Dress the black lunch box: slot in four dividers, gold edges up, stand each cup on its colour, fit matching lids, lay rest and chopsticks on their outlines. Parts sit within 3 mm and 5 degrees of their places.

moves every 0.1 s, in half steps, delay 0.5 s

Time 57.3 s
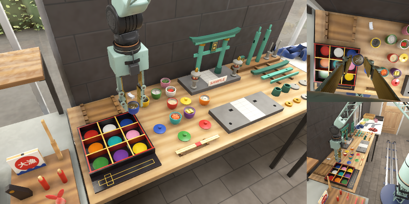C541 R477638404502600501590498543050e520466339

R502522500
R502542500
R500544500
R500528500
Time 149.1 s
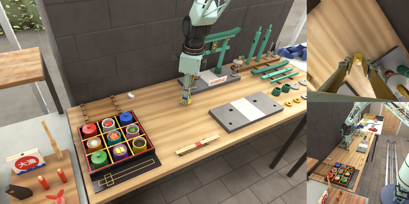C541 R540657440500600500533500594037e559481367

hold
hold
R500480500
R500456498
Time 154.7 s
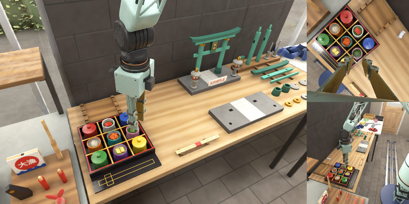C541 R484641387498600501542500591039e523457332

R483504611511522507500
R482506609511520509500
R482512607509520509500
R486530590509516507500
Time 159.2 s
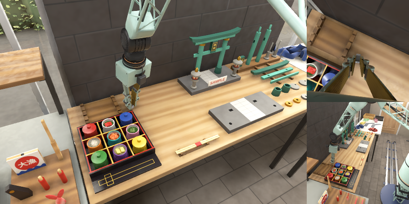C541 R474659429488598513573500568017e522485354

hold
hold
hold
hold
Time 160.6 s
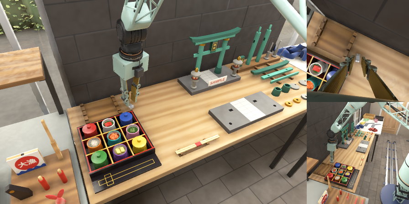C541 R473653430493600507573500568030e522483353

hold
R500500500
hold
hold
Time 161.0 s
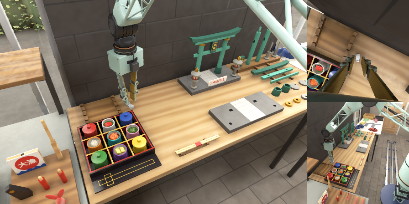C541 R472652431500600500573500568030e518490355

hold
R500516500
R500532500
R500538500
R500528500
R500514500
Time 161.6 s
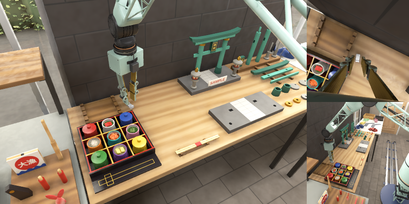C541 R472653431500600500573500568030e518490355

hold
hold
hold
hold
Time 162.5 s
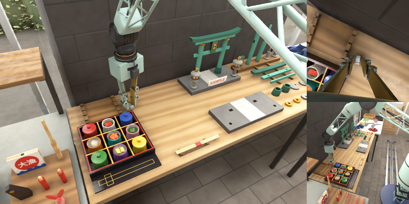C541 R472660431500600500573500568030e517495357

hold
R500500500500500500492
hold
hold
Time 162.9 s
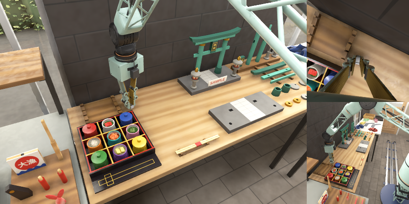C541 R472660431500600500573500568017e517495357

R500480500
R500456500
R500426496
R499416488
R495428456498502498500
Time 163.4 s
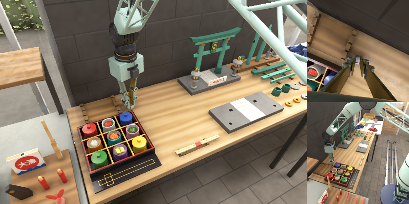C541 R472660431500600500573500568017e517495357

R491452424498506498500
R489480405498508498500
R488492397498510498500
R488500395496510498500
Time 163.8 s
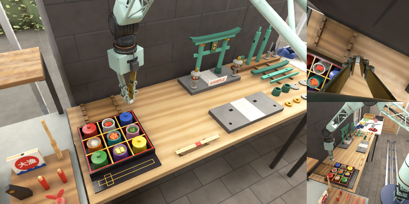C541 R472649430499600501573500568017e519488354

R488500395496510498500
R490500396496510498500
R490500396496510498500
R488500397496510498500
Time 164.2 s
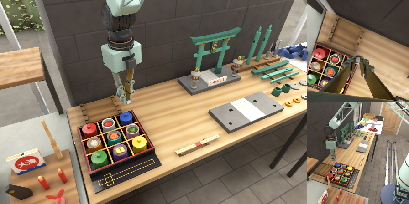C541 R470640414499600502576499565017e519474344

R490500396496510498500
R490502394496510498500
R488500395496510500500
R488500397496510500500
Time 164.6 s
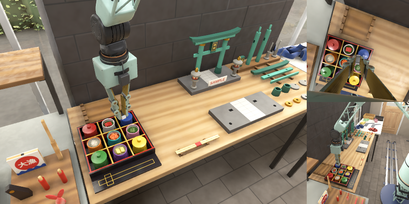C541 R468640391500600502581499559017e515464333

R488500397496510498500
R490504396496510498500
R489510401496508500500
R491528424496504500500
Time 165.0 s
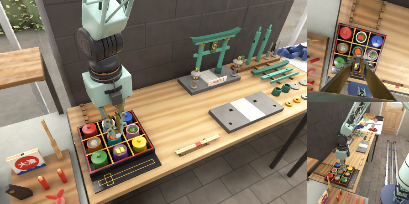C541 R466640368500600502585499552017e510457322

R494548450496502500500
R497552478
R501536494
R502518500
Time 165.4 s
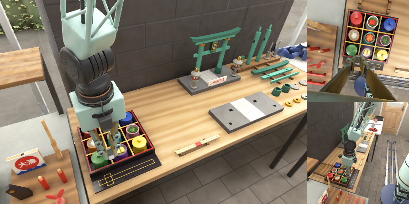C541 R463640346500600502589499545017e505451310

hold
R500500500500500500500
hold
hold
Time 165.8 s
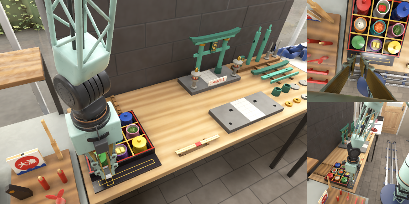C541 R462649336500600501590499544017e499455307

hold
R498518500
R498536500
R500540502
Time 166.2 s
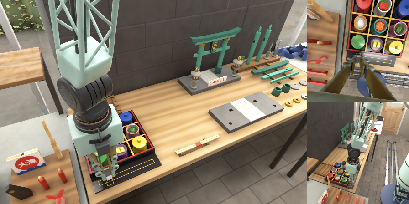C541 R463651336500600500590500544017e498457308

R502526500
R500512500
R500504500500500500513
hold
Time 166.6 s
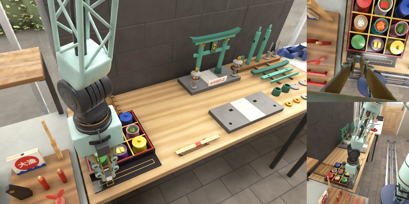C541 R462653336500600500590500544017e497458309

hold
hold
hold
hold
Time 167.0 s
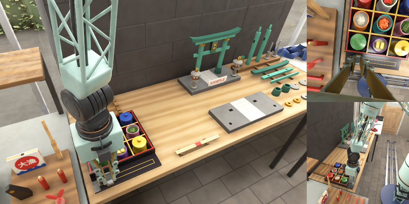C541 R462658337500600501590500544017e494462311

R500478500
R502454502
R515428506500496500500
R532424514500492500504
R551446522500480500500
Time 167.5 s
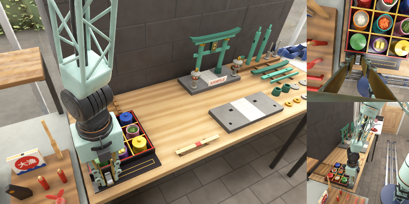C541 R462658336500600500590500544031e494463311

R563478527500468498500
R568498530498464498500
R566500529498462498500
R564500529500462498500
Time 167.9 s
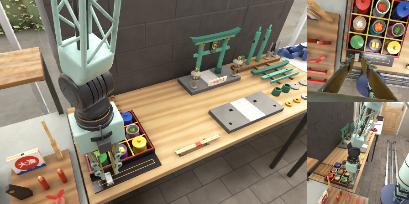C541 R464647338500600501589500546030e499456308

R562500529502462498500
R564500529502462498500
R563500527502462498500
R563502527502462496500
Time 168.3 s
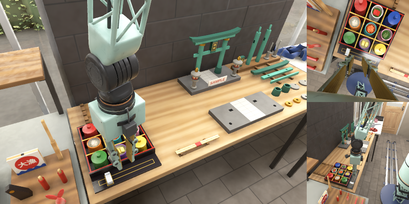C541 R478642343499600500576501565034e510448311

R565500527500462496500
R564500529500464498500
R564500529502464498500
R563500527502462498500
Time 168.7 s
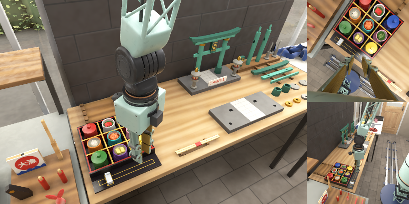C541 R492642350499600500554501584034e519447317

R563500527502462498500
R564500529502462498500
R564500529502462496500
R564500529500462496500
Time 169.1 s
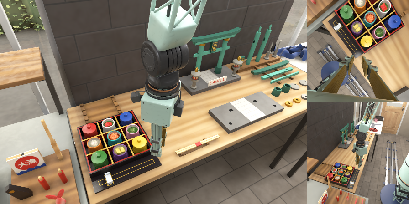C541 R506642356499600500527501596034e528446323

R563500527500464498500
R564502529502464498500
R564508529502464498500
R564522529502472498500
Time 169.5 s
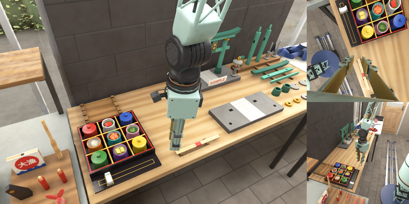C541 R520642362499600500498500600034e538445329

R560538527502480498500
R536542516
R513536507
R502520500
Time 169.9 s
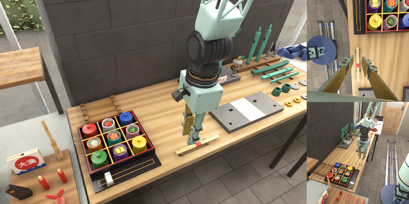C541 R534642368499600500470500595034e548445334

R500506500502500498500
hold
hold
hold
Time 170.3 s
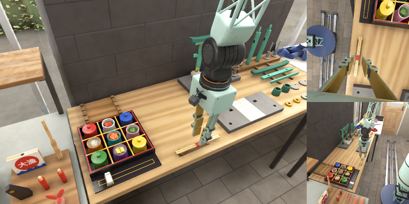C541 R544650373499600499458500591034e555451342

hold
R500514500
R500528500
R500534500
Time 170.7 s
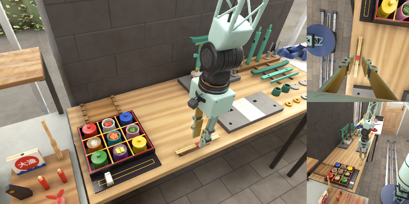C541 R544651373500600500458500591034e554453344

R500526498
R500512500
R500504500
hold
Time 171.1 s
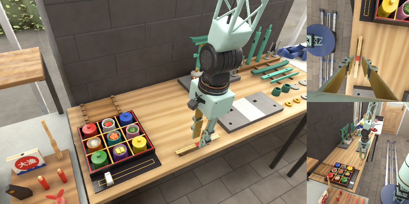C541 R544653373500600500458500591034e554453345

R500500500500500500473
R500500500
hold
hold
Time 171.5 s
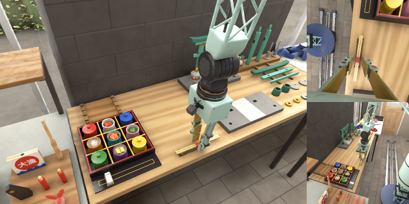C541 R544658373500600500458500591034e552458348

hold
hold
hold
hold
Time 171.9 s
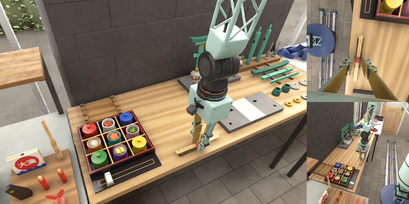C541 R544658373500600500458500591025e553458348

R494480497
R483462492
R455460479
R426472470
R407486460498498502500
R400494457
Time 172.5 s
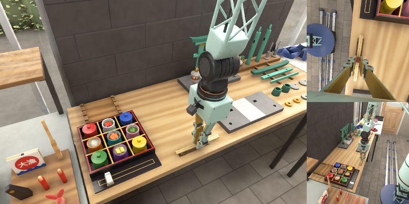C541 R544658373500600500458500591013e553458348

R400502457499500506500
R400502457499500508500
R401500459
R398498457499498508500
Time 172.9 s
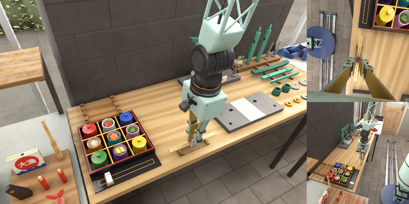C541 R535651369500600501458500591013e547452340

R398498457
R403498459499498506500
R409498462499500506500
R422500467499500506500
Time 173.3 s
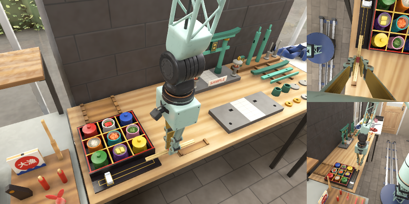C541 R513650359499600501458499591013e531452332

R441500475
R460500484
R481498494498500504500
hold
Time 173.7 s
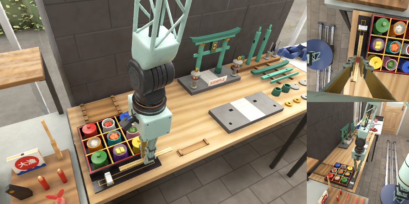C541 R492650350497600501457497590013e517453322

R500500500
hold
hold
hold
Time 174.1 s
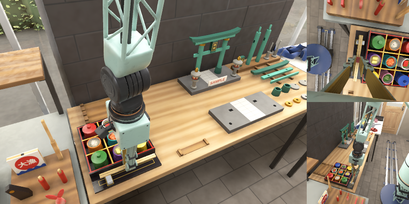C541 R479650344495600501457497590013e509453316

R500520502
R500538502
R498540502
R500526500
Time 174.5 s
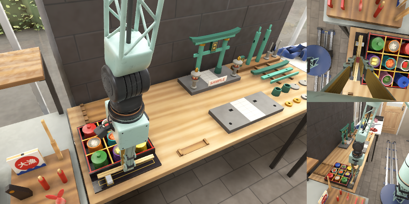C541 R478650344494600501457496590013e509453317

hold
R500504500
hold
R500502500500500500510
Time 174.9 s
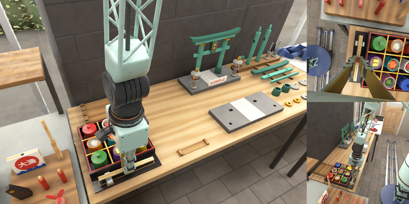C541 R478655344494600500457497590013e507457319

R500502500500500500505
hold
hold
hold
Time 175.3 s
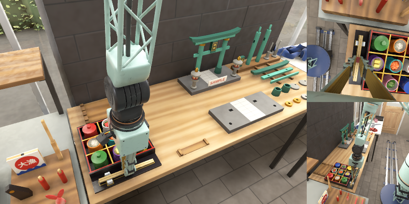C541 R478657344494600501457496590013e506460320

hold
R498486502
R498468502
R500442500
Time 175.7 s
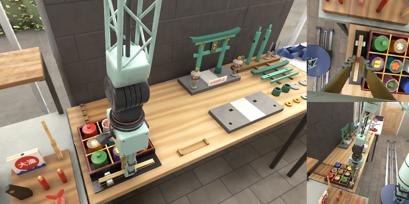C541 R478658344494600501457497590018e506460321

R502424500500500500540
R497406506500500498540
R492396517497500494540
R480400537497500492540
R472412556497500492540
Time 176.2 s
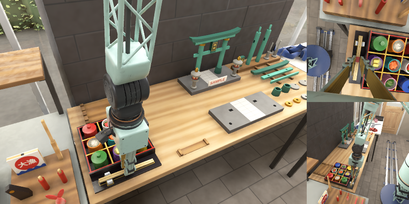C541 R478654344493600501457496590018e507457319

R467426564499500492540
R469438560499500494540
R477454545500500496540
R486470532500500498540
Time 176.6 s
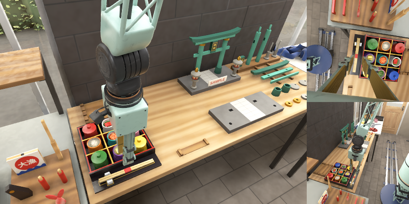C541 R477635346494600501456497590044e517443310

R492486517502500500540
R497498506502500500540
R498502500502500500532
hold
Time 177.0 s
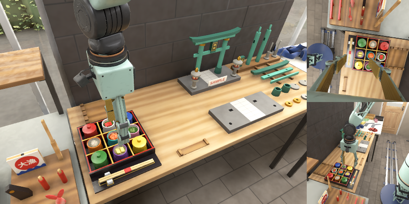C541 R471618358499600500456500590102e521439307

hold
hold
hold
hold
